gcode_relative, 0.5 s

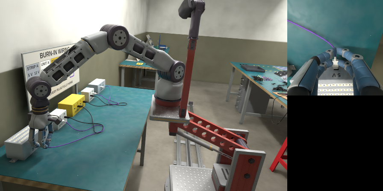R 820 473 51, 4 -1 -100, 8 100 0, 0, tips 19 -1 147, 18 8 148, -18 14 145, -18 -13 145. Base. Camera 363 1203 570, 5 -94 -34, -99 -8 6

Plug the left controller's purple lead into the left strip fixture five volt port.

G91 G1 X4.1 Y1.4 Z-1.0 A-1.2 B-1.7 C0.5 S0.5
